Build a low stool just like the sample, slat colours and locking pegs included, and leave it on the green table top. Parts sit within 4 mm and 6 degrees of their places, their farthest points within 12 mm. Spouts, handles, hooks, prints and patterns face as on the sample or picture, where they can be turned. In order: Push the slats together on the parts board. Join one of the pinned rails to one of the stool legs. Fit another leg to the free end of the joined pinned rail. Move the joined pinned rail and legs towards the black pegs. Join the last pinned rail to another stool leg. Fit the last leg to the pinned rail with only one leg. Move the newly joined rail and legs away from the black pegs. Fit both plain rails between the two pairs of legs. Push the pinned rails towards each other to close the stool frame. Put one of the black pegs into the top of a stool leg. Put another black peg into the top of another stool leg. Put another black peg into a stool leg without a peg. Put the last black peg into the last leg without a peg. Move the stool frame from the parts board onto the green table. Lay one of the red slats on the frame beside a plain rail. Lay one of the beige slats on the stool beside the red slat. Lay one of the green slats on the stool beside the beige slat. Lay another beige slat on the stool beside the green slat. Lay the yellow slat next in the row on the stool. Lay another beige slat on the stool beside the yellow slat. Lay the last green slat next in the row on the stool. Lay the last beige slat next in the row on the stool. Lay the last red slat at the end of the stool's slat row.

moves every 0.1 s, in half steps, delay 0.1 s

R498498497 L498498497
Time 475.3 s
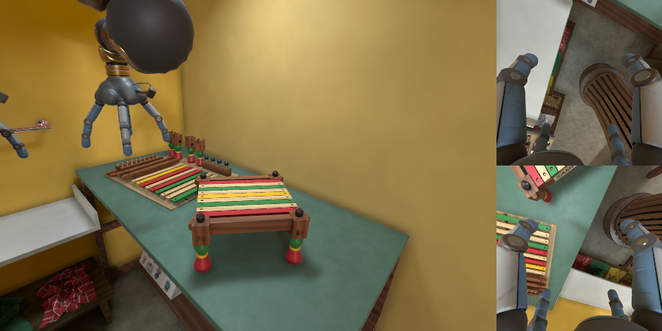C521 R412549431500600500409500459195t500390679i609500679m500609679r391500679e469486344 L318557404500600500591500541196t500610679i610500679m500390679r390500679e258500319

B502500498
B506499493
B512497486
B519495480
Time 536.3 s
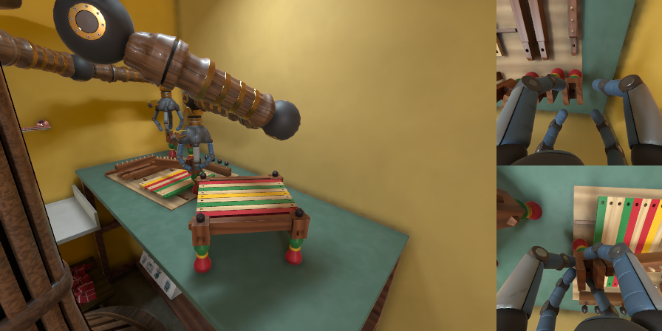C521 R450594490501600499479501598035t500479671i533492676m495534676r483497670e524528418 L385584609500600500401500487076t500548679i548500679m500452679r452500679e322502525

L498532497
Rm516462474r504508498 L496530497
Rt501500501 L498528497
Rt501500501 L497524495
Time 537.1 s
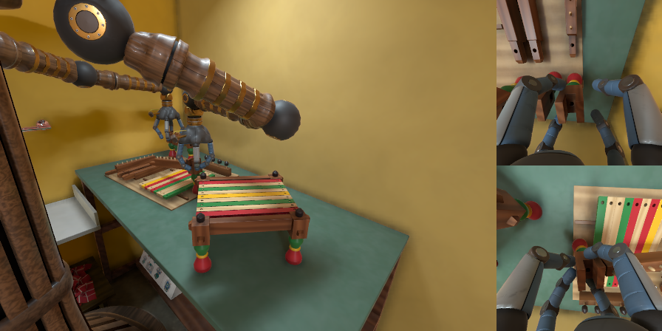C521 R450594490501600500479501598036t500478671i533492676m495534676r483497671e524528418 L385594609500600500401500487076t500548679i548500679m500452679r452500679e325507524

Rt501500500
Rt501500500
Rt501500500
Rt501500500m516461473 L498496497
Rt501500500
Rt501500500
Rt501500500
Rt501500500
Rt501500500
R501492497t501501500 Lt500494500i494500500m500506500r505500500
R503486494502502503500t501501500 Lt500489500i489500500m500512500r511500500
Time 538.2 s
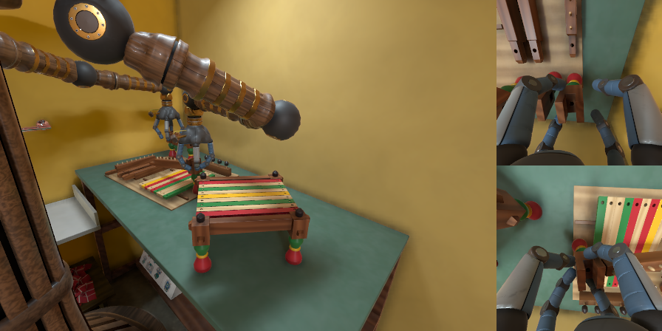C521 R450594490501600499479501598036t500478671i533492676m495534676r482498671e524528418 L385594609500600500401500487076t500547679i548500679m500452679r452500679e325507524

R507482492503502505500t501500500 Lt500488500i488500500m500512500r512500500
R509478491506502506500 Lt500488500i499500500m500500499r512500500
R511474491506502506500 Lt500490500i502499499m501498499r512500500
R511474491504502507500 Lt500495500i502498499r505500500
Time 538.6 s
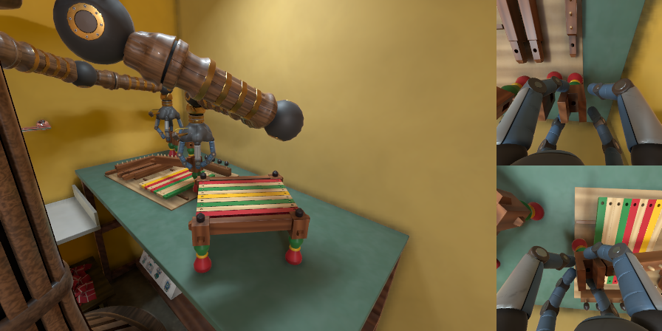C521 R453590489498600502481498598036t500478671i533492676m495534676r482498671e527528412 L385594609500600500401500487055t500532679i542502680m499458679r465500679e325507524

R510474492504502507500 L496498497t500497500r506500500
R509476491504502507500t501500500 Lt500497498i492499498m501507498r505500498
R510476490504502507500t501500500e510492476 Lt500488493i479499492m501521492r517500491
R510474490504502507500t501500500 Lt500479488i465499484m501534484r529500482
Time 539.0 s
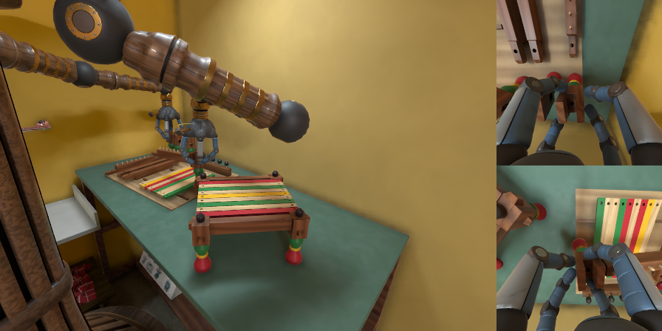C521 R455585487494600504482495598036t500478671i533492676m495534676r482498671e529527407 L385594609500600500401500487049t500527678i541501679m499458679r473500678e325507524

R510474490504504507500t501500500 Lt500475485i458498476m502541477r535499476
R510476490504504507500t501501500 Lt500481488m505539478r525498483
R510478492506502506500t501501500 Lt500489493i464492478m509537478r513496492
R508480493t501500500 Lt500492495i465490478m511536478r511497494
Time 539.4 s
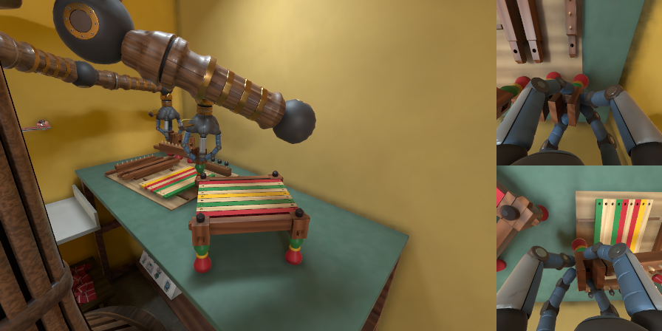C521 R458580486490599507485491598036t500478671i533492676m495534676r482498671e531526400 L385594609500600500401500487027t500513670i533507676m493466676r490502668e325507524

R503484494502502503500t501500500i464521477r504508498 L498490497i464489478m512537478
Rt501500500 L498476497m513537478r511497494
Rt501500500 L496458497i464488477m514537477r510497494e505476504
Rt501500500 L496440497i463487476m514538476e498466505
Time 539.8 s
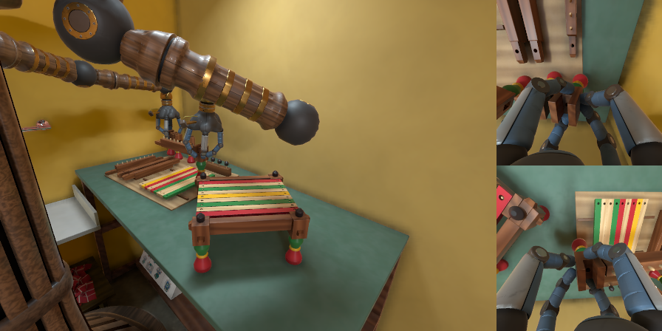C521 R459578485488599508486490599036t500478671i533492676m495534676r482498671e531526399 L385591609500600500401500487028t500513671i533507676m493466676r489502669e323504525

Rt501500500 L496428497t500492495m515538476r509497495e501466506
Rt501500500 L495426496i462486475m516538475e500468504
R499496498t501501500r503509498 L498426497r508497496e507466505
Rt501501500 L498426497t500493495i462485475m517537476r507497496e510464506
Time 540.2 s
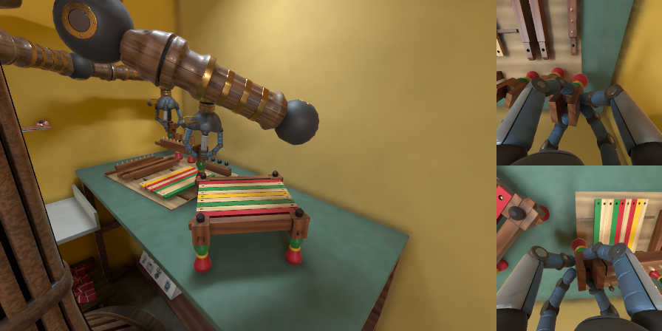C521 R459578485488599508486490599036t500478671i533492676m495534676r482498671e531526399 L385576609500600501401500487028t500513671i533507676m493466676r489502669e320496526

Rt501500500 L497426495i463485475
Rt501500500 L495424491t500493496i463484476m518537476r506497497
Rt501500500 L493424479m519537476r505497498
Rt501500500 L492424465t500494496i464483475m519536476
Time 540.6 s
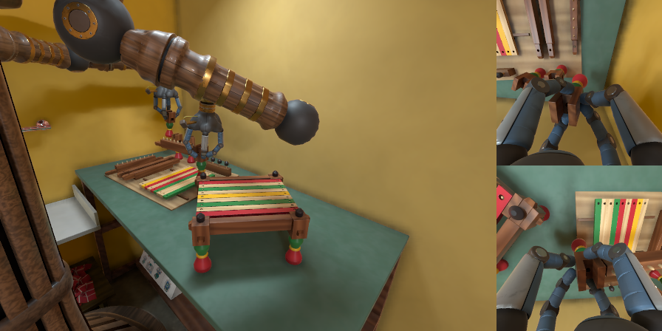C521 R459578485488599508486490599036t500478671i533492676m495534676r481498671e531526399 L385559608500600501401500487028t500513671i533507676m494466676r489502669e315489527

Rt501500500 L489442447499502498500i464482476m520536476r504498498e454476500
Rt501500500 L485468424t500494497r504498499
Rt501500500 L481500408i464481476m521537476
Rt501500500 L481528401t499495497m521537475r503498500
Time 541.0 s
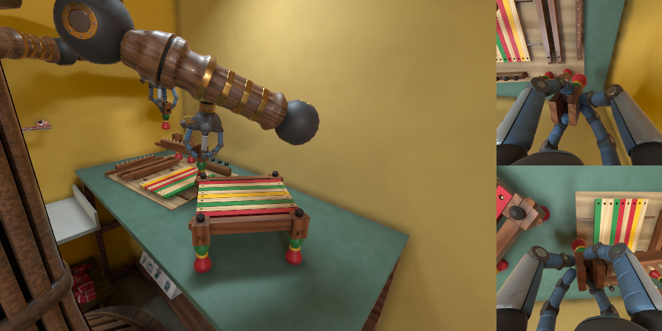C521 R459578485488599508486490599036t500478671i533492676m495534676r481498671e531526399 L383549594500600501401500487028t500513672i533507676m494466676r489502670e299487526

Rt501501500 L482548398i464480475e439540486
Rt501501500 L482558398i463480475r502498499e442542482
Rt501500500 L481562396i463479475r502498499e451548482
Rt501500500 L481564396t499496497e454548480
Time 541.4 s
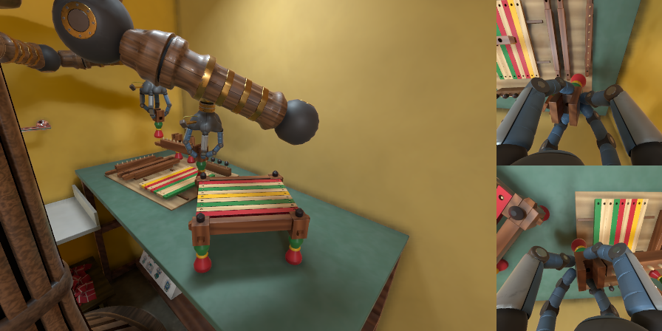C521 R459578485488599508486490599036t500478671i533492676m495534676r481498671e531526399 L379560572500600501401500487028t500513672i533507676m494466676r489502670e284497522

Rt501500500 L483560400497502499500i463479474r502498500
Rt501500500 L486558400r501498500
Rt501501500r503508499 L499550407
Rt501501500 L520532425e510526497
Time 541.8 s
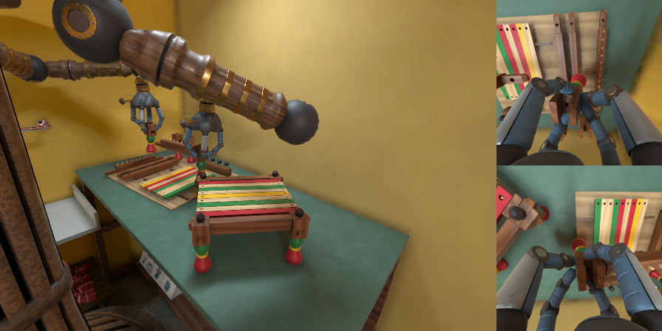C521 R459578485488599508486490599036t500478671i533492676m495534676r481498671e531526399 L376573550501600501401501488029t500514672i533507676m494466676r489502671e275507517

Rt501500500 L531516444e524514505
Rt501500499r504508498 L528506464r501497500e527508508
Rt501500499i464522477 L521502479
Rt501501500 Lr500497501
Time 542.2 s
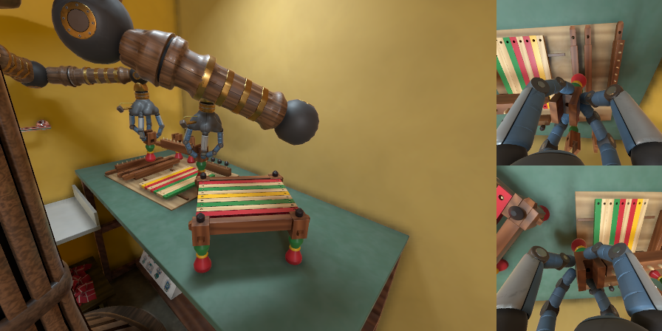C521 R459578485488599508486490599036t500478671i533492676m495534676r481498672e531526399 L382577540500600501401500488029t500514672i533507676m494466676r488502671e279509518

Rt501501500 Lt500496498
Rt501501500
Rt501500500
Rt501500500 Lm521538474
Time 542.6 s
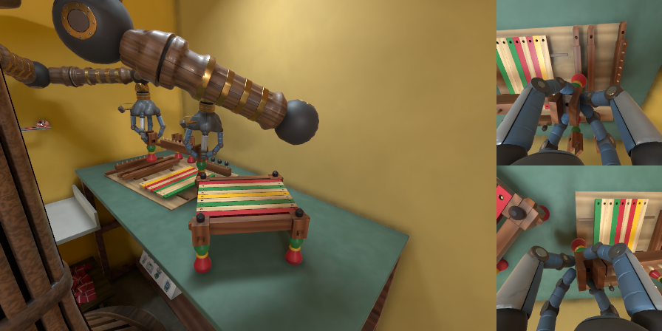C521 R459578485488599508486490599036t500478671i533492676m495534676r481498672e531526399 L382577539500600500401500488029t500514672i533507676m494466676r488501671e280509518

Rt501500500
Rt501500500 L499498498
Rt501500500 Lt500497498
Rt501501500r504507498 L499498498m520538474
Rt501501500
Rt501500500 Lr500497500
Rt501500500
R497498499502500503500t501500500 L497498499496498497500
Rt501501500 L497500499494496494500
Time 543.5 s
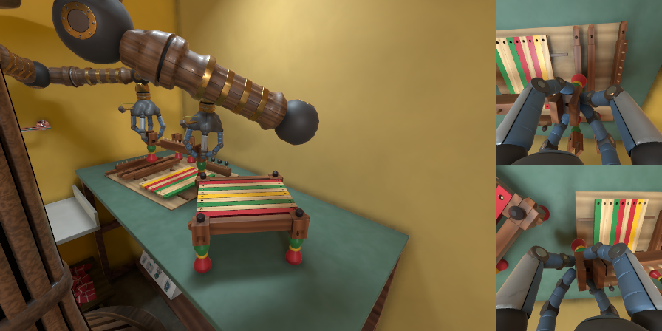C521 R459578485488599508486490599036t500478671i533492676m495534676r481498672e531526399 L382577539501600499401501488029t500514672i533507676m494466676r488501671e279509518

R496498500t501501500 L497502499493496492500
R497498502504500503500t501500500 L497502499492496490500
R497498502t501500500 L497502499492494490500
R496496500t501500500 L496502497492494490500
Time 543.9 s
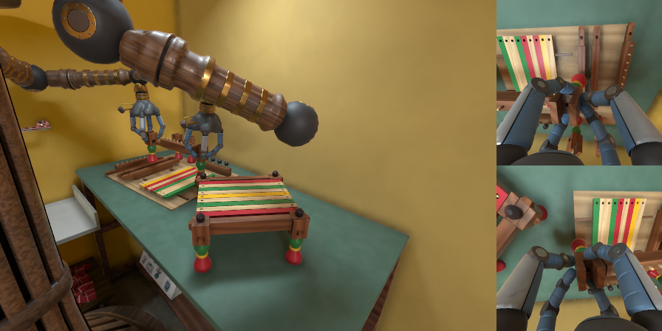C521 R458578486487599510486488598036t500478671i533492676m495534676r481498672e531527398 L382578539508599493402506484029t500514672i533507676m494466676r488501671e277513516

R494496501t501501500 L498502497493496492500
R492498502502500503500t501501500 L503500496496498493500t500498499
R490498503t501501500 L506500494497500495500
R490496503t501500499 L507498492
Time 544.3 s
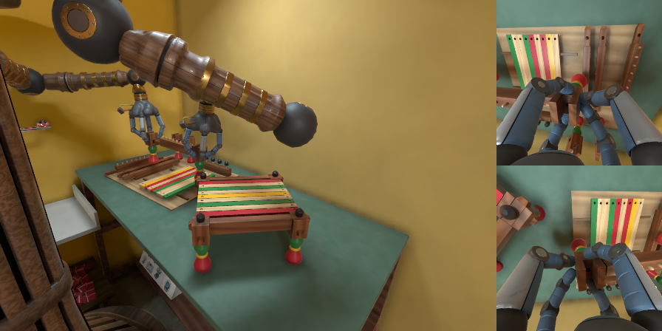C521 R457579487486598510486488598036t500478672i533492676m495534676r481498672e530528399 L383579539513599490402511481029t500514672i533507676m494466676r488501671e275516514

R491496505t501500499 L508498493499502498500
R491496505t501501500m516461473 L510498492499504498500
R487496505t501501500 L512498489i463479474
R483496507t501501500 L515498485
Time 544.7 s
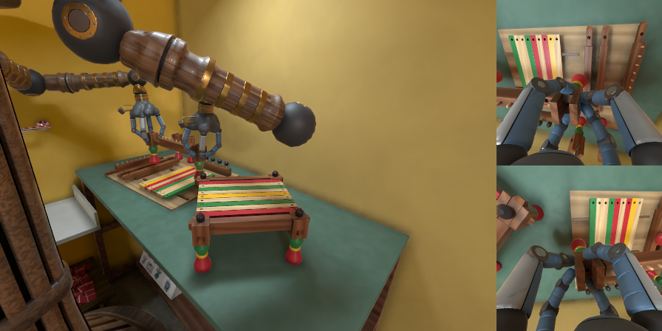C521 R456578488486599509486489598036t500477672i532491676m493533675r479497672e530527401 L384579538513599489402511483029t500515672i532507675m493467675r487503672e276516514

R482496508t501502499r507508497 L516498484r501495500
R498496497501500502500t501502499i466522478r508508496 L497498499500500500500
Rt500511494i466509480m508467482r522503485 Lt500487491i467493481m508532482r520497484
Rt500510494m507467481 Li467494481m507533482r520499484
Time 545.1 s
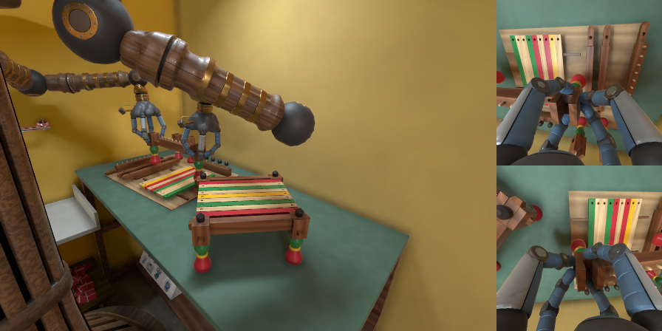C521 R455578488486599509486489598035t500478671i532492676m493533675r480498672e530528402 L385579538513599489402511483028t500513671i532507675m493466675r488501671e276517514

Rt500508495i465508479m507466480 L496496500m507535481r518499486
Rr519503487 Lt500490493i466493480m507535480r516499488
Ri465509479
L496496500499500498500i467492480
R499500498501498502500t500507496m508466480 L495498498498500497500t500491494
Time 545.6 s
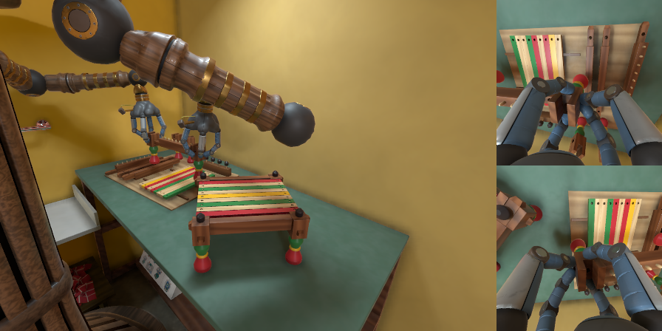C521 R455578488486599510486488598033t500479671i532491676m492532675r481497671e530528401 L385579538513599489402511483027t500513671i532507675m492466675r489502669e276517514

R497502499i465510479 L495498496497500495500
R497502499 L498498497497504495500
R496498500r519504488 L501498497498506497500i466491480m509534480r515499489
L503498498499506498500
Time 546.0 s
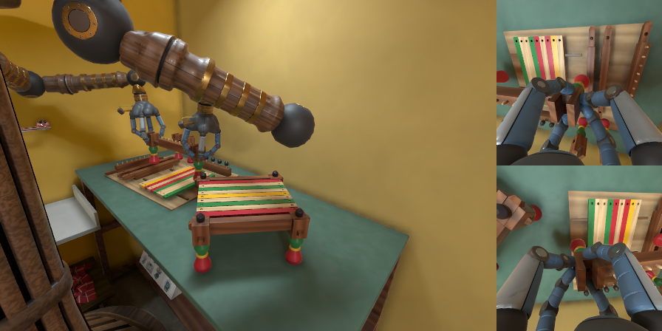C521 R455579488485598510485488598033t500479671i532491676m492532675r481496671e530528401 L384579538516598486402514484026t500513671i532507675m491467675r489502669e275518513

R496498500r519505488 L505498497499506498500
R494498501501500502500m509467481 L504498495499508498500m511533481
Ri465512479 L506498494499508498500
R491496500i465512478r519506488 L506498494499508498500m513532481r515497490
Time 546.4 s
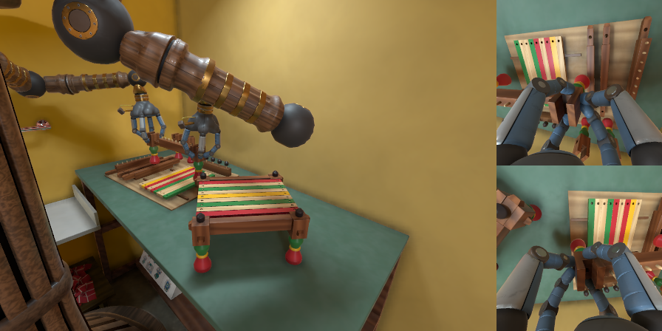C521 R455579488485598509485488598033t500478671i532490676m492531675r480496671e529528402 L385579538515598485402514489026t500514671i531507675m490468675r489503669e276518514

Rm510468481 L506498494499508498500
R490496503 L508498493499508498500
Rr519507488 L510498492498508497500
R490498503 L509498491498508497500i467491479m514532481
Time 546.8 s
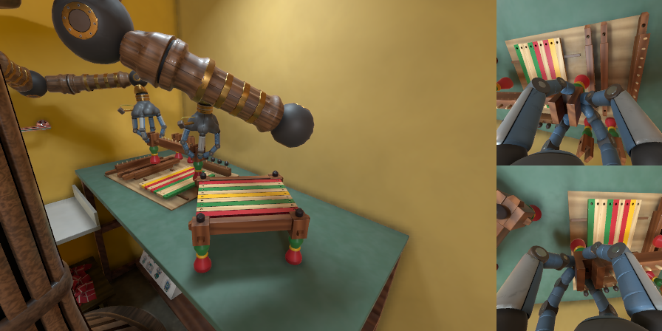C521 R455579488485599509485489598033t500478671i532490676m492531675r480495671e529528402 L385579538515598484401514495026t500514671i531507675m490468675r489503670e277518514

R489498504r518507488 L510498490499506498500
R485496506 L512498489499504498500
R483496507m511468480 L516498487i466490479m515532481r514496491
R482496508 L516498484499502498500
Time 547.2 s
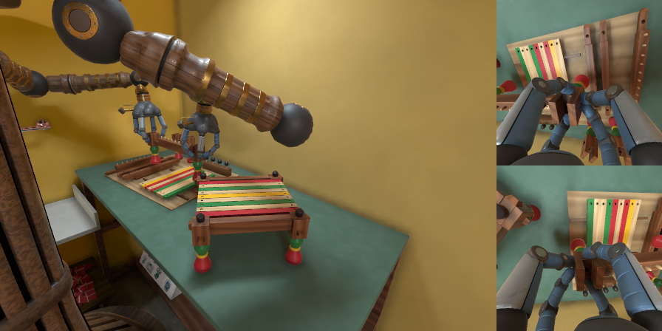C521 R454579489486599509485489598033t500477671i532490676m492530675r480495671e529528404 L386579538515598483401515498026t500514671i531508675m490469675r489504670e278518515

R483496510 L515500482
R481498511t500510494i466511480m508469482r520505486 L517500481t500487492i468492481m511530483r518495486
R480498509 L520498482
R480496509 L518498483
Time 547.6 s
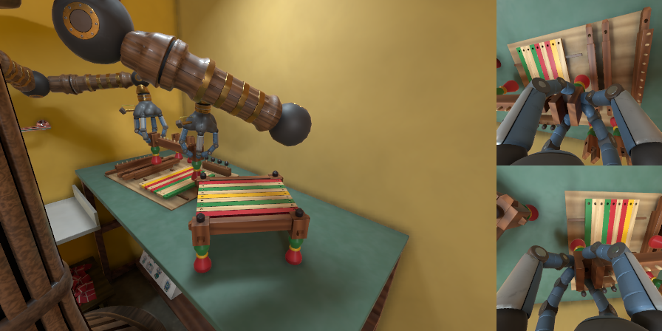C521 R452579490486599509485489598033t500477671i532489676m491530675r480494671e528529406 L388579537514598484401514498025t500515671i531507675m488470674r489505670e280518515

R483496510 L515498482
R481496511 L517498481
R478496510 L519498480498502497500
R478496510 L521500479
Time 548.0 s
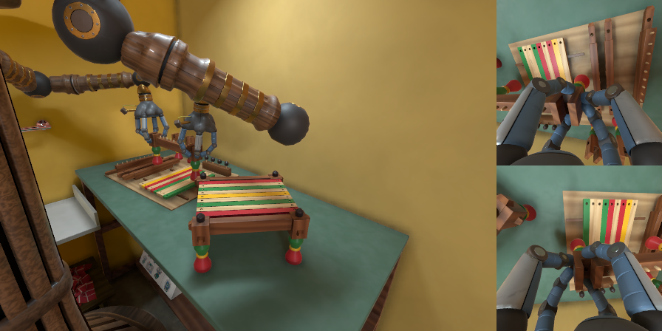C521 R451579491486599508485489598033t500475672i531488675m491528674r480492671e528529408 L390579536514598484401514498025t500515672i532509675m488471674r488506670e280518515

R501496497501500502500 L496498497499500498500
R500496496502502503500 L495498498
R496498497
Ri465510479m510470481r520505487 Li468494481m512530482r518496487
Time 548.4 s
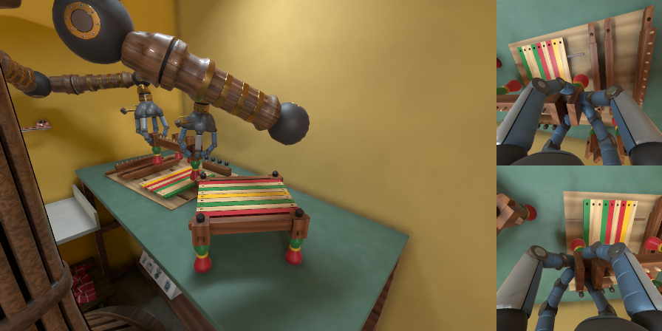C521 R451579491485599508485489598032t500477671i532489676m490529675r480494671e528529407 L389579536514598484401514498024t500514671i532507676m488470674r488504670e280518515

Rt500510495
hold
R498498501 L501500497499502498500
R503500505 L505502502498502497500
R511504515 L512506509
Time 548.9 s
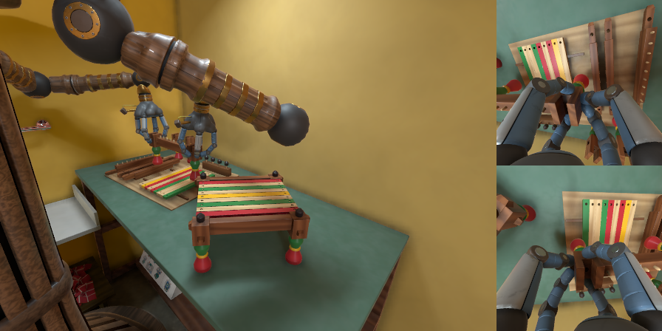C521 R451580491485599509485489598032t500477672i532489676m491529675r480495671e528529407 L389580536515597483401515499024t500514671i532507676m488470674r488505670e280519515

R521510529 L524512523r518497487
R533516543503500501500 L537518537500500500500
R546522557 L549524551500498500500
R555526566501500502500 L557528557e574498518
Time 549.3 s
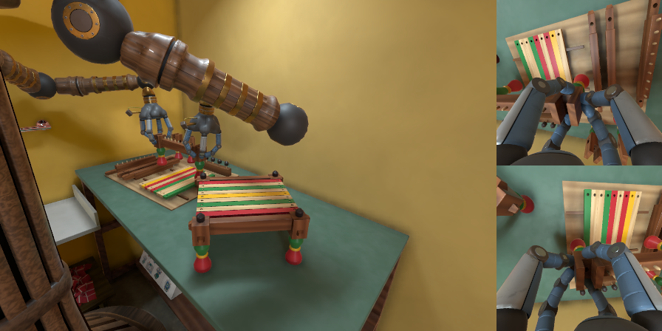C521 R458583499485599509484489598032t500477672i532489676m491529675r480494671e527529409 L395583544515597483401515498024t500514671i532507676m488470674r488505670e290520518

R557528569503498501500 L558530559501500497500e579496518
R552528565 L554530555501498497500e577498514
R535528547 L540532539
R520528528 L524530523
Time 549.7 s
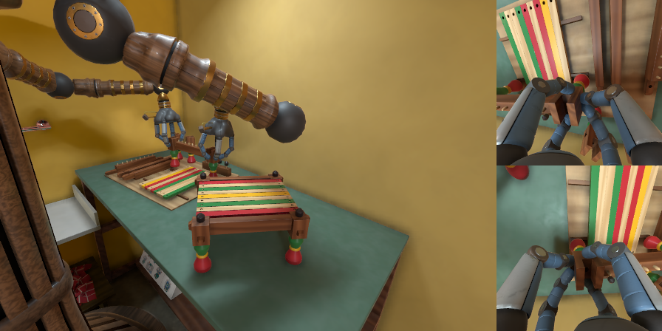C521 R470590513485599508483490598032t500477672i532489676m491529675r480494671e526529414 L407591557516597482401515496024t500514671i532507676m488470674r488505670e305519520

R505522513502500499500 L510524506i468494481
R497514502e494502510 L503514496
R493506499 L500506496
Lr517497488
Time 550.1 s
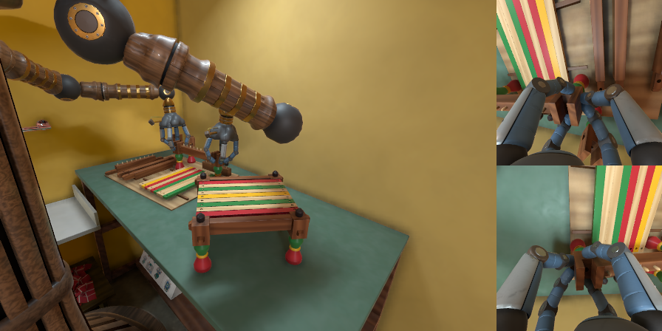C521 R472595515486599508482490598032t500477672i532489676m491529675r480494671e525529414 L409596559516597483401516496024t500514671i532507676m488470674r488505670e307521520

hold
Ri465511479r520504488
Rt500506497i476505488m504479489r513503493 Lt500492495i478496489m505520489r512498492
Rt500501499i494502498m502495498r503501498 Lt500498499i494499498m502505498r503500498
Rt500499500i501500500m500501500r499500500 Lt500501500i501500500m500499500r499500500
R496502500t500499500i501501500m501502500r499500500 Lt500501500i501500500r498500500
Rt500499500i501501500m501502500r498500500 Lt500501500i501500500m501498500
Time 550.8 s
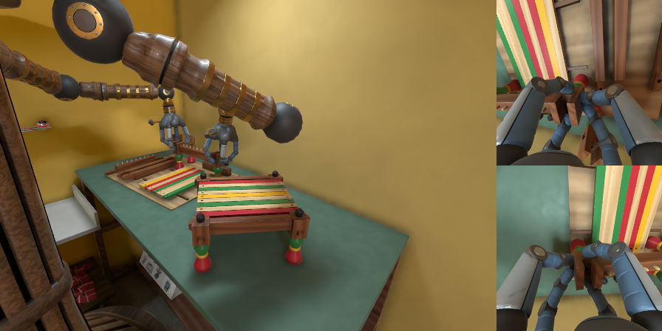C521 R472595515485599508483489598036t500475672i534487676m490530675r478494671e525529414 L409596559516597483401516497027t500516672i534508676m487469675r487505670e307521520

Rt500498500i502501500m501502500r498500500 Lt500502500i502499500m501497500r498499500
Rt500490503i508504501m503510502r487502503 Lt500513503i508497501m504491502r486498504
Rt500479505i515508502m507516503r476504506 Lt500527505i517495502m505481503r471496507
Rt500476506i513510502m507514503r479504506 Lt500530505i518494502m510479504r461495508
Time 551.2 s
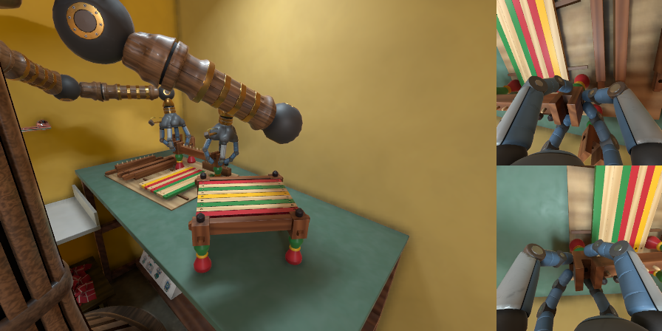C521 R472596516485599508483489598056t500463675i542492677m493539677r466496674e525530414 L410596559516597483401516497051t500530675i542505677m491460676r473504674e307521520

Rt500488503i507507501m505509502r486503504 Lt500518503i511495501m508487502r477496505
Ri502504500m503504501r494502502 Li503497500m506496501r491498502
Ri500502500 Lt500501501i498499501m503502501
Rt500501501r498501501 Li497499500m501503500
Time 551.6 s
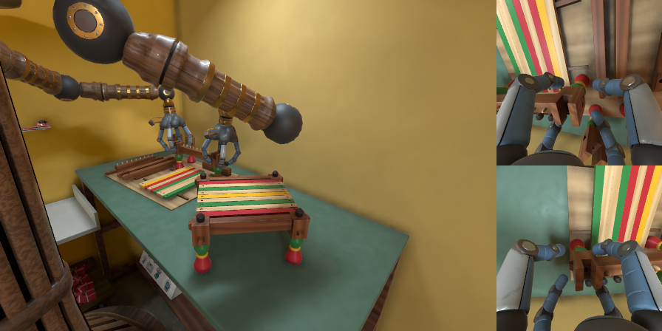C521 R472596516485599508483489598077t500451678i548499678m499547678r453499678e525530414 L410596559516597483401516497081t500548678i552501678m499448679r451500678e307521520

Rm501501501 Li497499500m501503500
Rm501501500
hold
R499498498498500497500 L499498498501500502500
R499498498494498490500 L500498496506498506500
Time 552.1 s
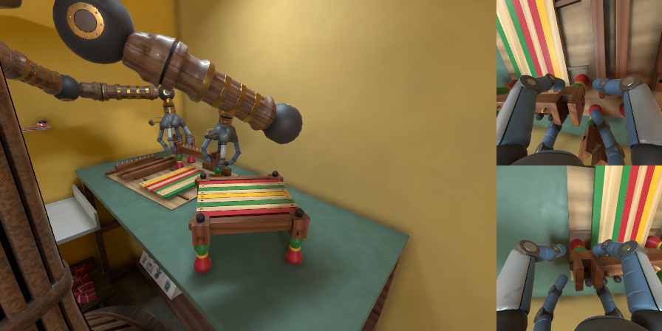C521 R472596515486599508483490598077t500452679i548500678m500548679r452500679e525529415 L410596559516597483401515497078t500549679i549500679m500451679r451500678e307521520

R498498497493496483500 L500498496510496510500
R497498495491494480500 L500496496515492515500
R498496497490496483500 L502496495519492517500
L501496493516494516500
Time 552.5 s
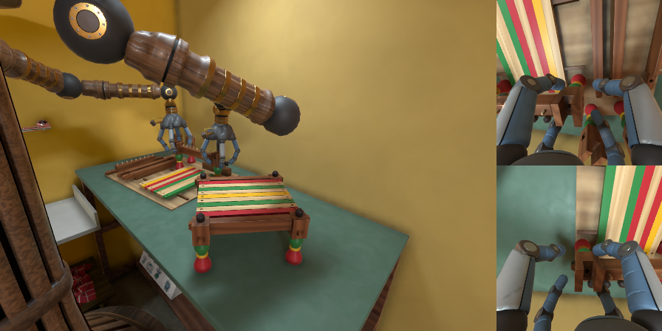C521 R472596515499600501479499598077t500452679i548500678m500548679r452500679e524525423 L410596559506600494400506493078t500549679i549500679m500451679r451500678e310518521

R499498498 L499498494511494512500
hold
L499498498
hold
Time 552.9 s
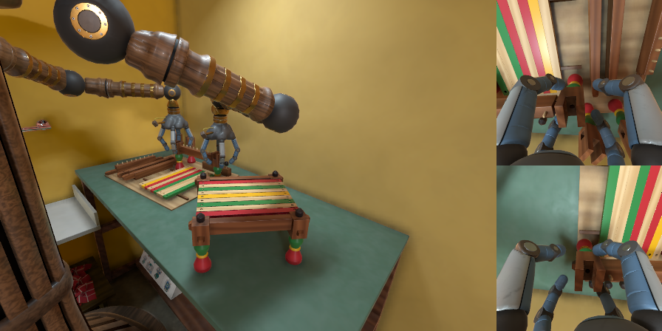C521 R472596515499600500479499598077t500452679i548500678m500548679r452500679e524524423 L410596558501600500400501490078t500549679i549500679m500451679r451500678e312516522

hold
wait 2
R498498497
hold
hold
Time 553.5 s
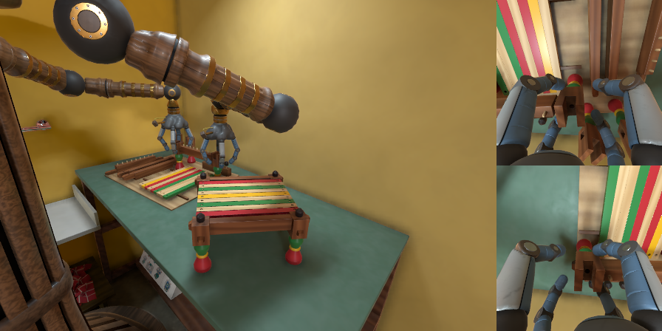C521 R472596515499600500479499598077t500452679i548500678m500548679r452500679e524524423 L410596558501600499400501490078t500549679i549500679m500451679r451500678e312516522

Rt500502500r501500500 Lt500499500m500501500
Rt500507500i495500501m500494501r507500500 Lt500493500i494500500m500506500r506500500
Rt500512500i489500501m500489501r512500500 Lt500488500i489500500m500512500r511500500
Rt500513500i488500500m500488500r512500500 Lt500488500i489500500m500512500r511500500
Rt500506500i495500500m500488500r511500500 Lt500493500i488500500m500504500r511500500
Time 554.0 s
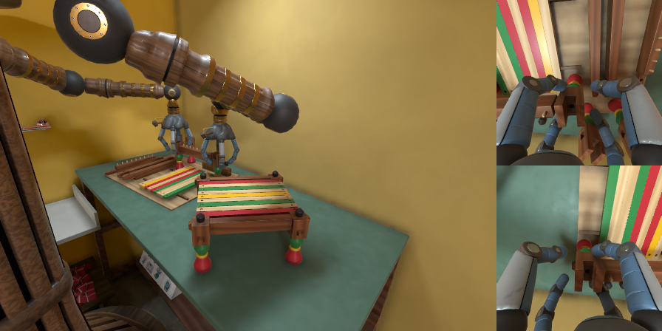C521 R472596515499600500479499598062t500461679i543499680m500543680r460500679e524524423 L410596558501600499400501490063t500539679i543500679m500457679r459500679e312516522

R498498497499498498500t500505500i501501499m501499499r506500500 Lt500495500i501500499m501498499r504500500
Rt500502499i494501498m501494497r502500499 Lr505500500
Rt500510496i481501493m501483492r512500494 Lt500496499i490499497m501510497r505500498
Rt500519490i466501485m501468485r525500486 Lt500488494i475499491m501525491r519500491
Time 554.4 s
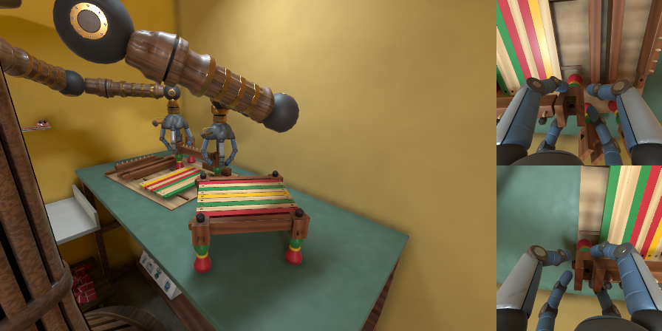C521 R472596514500600500478500598052t500468678i542499680m499540679r468500678e524524423 L410596558501600499400501490057t500533679i543501679m500456679r466500679e312516522

Rt500526485i456502475m503457475r535500477 Lt500479488i462499482m501539482r531500482
Rt500519488i458504475r528501482 Lt500477486i457498475m503543476r532500479
R499496498t500513491i464507479m509463478r519503488 Lt500484490m505539478r526497483
Rt500511493i468509482m511467481r517503490 Lt500488493i462493477m510534480r517494489
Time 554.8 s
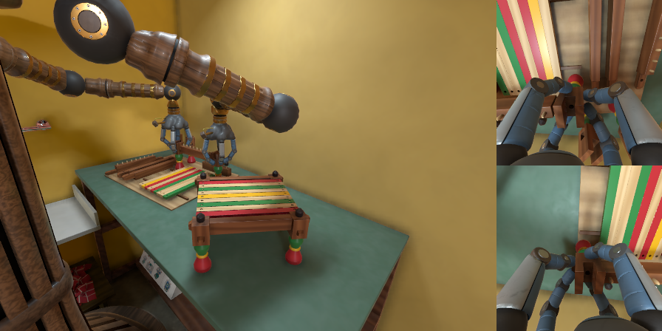C521 R472596514500600500478500598033t500480673i533493676m492532676r480498672e524524423 L410596558501600499400501490032t500519672i533506676m491467676r485505669e311516522

Rt500510494i469510483m512468482r516503491 Lt500491494i464492479m512533481r511492494
R497496499500500500500 Lt500491495i465492480m513533482r510492495
Rm513468482r515503492 Lt500492495m514532482r509492495
Ri469511483 Li466492480r509491495
Lt500493496i467492481m515530483r507491496
